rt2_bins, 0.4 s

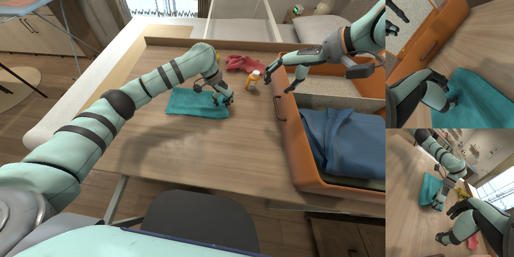R 494 -182 163, 0 1 -100, 57 82 0, 44, tips 13 11 105, 18 67 105, 3 67 105. L 533 -38 13, 1 8 -100, 3 100 8, 14, tips 13 -28 102, 18 -52 104, 4 -56 104. Base. Head 9 49. Camera 166 11 427, 50 10 -86, 15 -99 -3

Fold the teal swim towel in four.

0 128 128 128 128 128 128 116 128 128 128 128 128 128 128 128 128 128 130 127 128 128 128 255 128 126 128 128 131 127 128 130 128 128 128 128 128 128
